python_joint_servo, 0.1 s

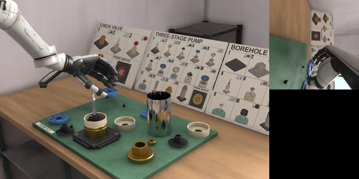R joints -36 35 95 -105 44 51, 748 281 106, 47 -58 -67, 82 57 9, 66, tips 21 23 176, 30 114 178, 5 106 177, -18 105 173, -39 108 155. Torso joints 484. Base. Camera -61 -712 594, 65 67 -36, 71 -71 -4
arm.servo_j([-0.630, 0.612, 1.659, -1.833, 0.760, 0.891])
arm.gripper.move(0.066)
arm.move_thumb(0.021, 0.023, 0.176)
arm.move_index(0.030, 0.114, 0.178)
arm.move_middle(0.005, 0.106, 0.177)
arm.move_ring(-0.018, 0.105, 0.173)
arm.move_little(-0.039, 0.108, 0.155)
torso.move(0.484)
base.move(0.000, 0.000, 0.000)

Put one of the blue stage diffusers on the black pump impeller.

arm.servo_j([-0.640, 0.464, 1.800, -1.795, 0.810, 0.848])
arm.gripper.move(0.051)
arm.move_thumb(0.022, 0.036, 0.175)
arm.move_index(0.030, 0.102, 0.177)
